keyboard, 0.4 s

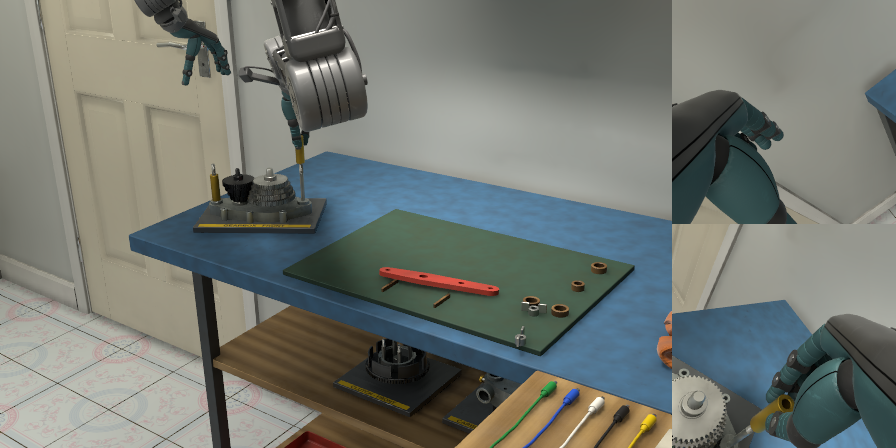R -95 508 1670, 1 100 5, 14 -5 99, 6, tips 15 34 124, 24 56 126, 6 55 125, -10 43 56. L -322 461 2059, 0 100 1, -70 1 -72, 96, tips 15 12 123, 21 -106 124, 4 -106 125, -13 -107 122. Base. Camera 1473, -2 38 92, 100 5 0

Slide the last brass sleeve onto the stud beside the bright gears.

R> f27 x6
